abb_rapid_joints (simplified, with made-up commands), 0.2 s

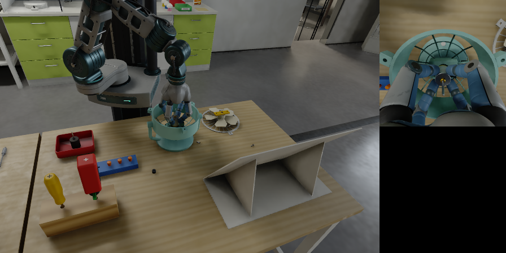R joints 12 -88 20 106 0 54 6, 313 326 112, 0 0 -100, 34 94 0, 26, tips 0 -22 156, 22 0 155, 0 23 157, -23 0 156. Torso joints 567. Base. Camera 1036 395 654, -78 -1 -62, -7 99 8
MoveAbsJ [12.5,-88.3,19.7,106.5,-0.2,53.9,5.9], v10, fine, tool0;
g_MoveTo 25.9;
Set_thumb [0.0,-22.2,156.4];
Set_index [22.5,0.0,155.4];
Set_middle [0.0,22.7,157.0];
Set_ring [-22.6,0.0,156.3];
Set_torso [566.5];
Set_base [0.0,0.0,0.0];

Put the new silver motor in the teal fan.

MoveAbsJ [13.4,-89.2,21.2,106.7,-0.3,52.1,5.8], v50, fine, tool0;
g_MoveTo 10.9;
Set_thumb [0.0,-9.3,150.4];
Set_index [6.3,0.0,147.8];
Set_middle [-2.0,0.7,145.1];
Set_ring [-3.3,0.0,146.8];
Set_torso [567.9];
Set_base [0.0,0.2,0.0];
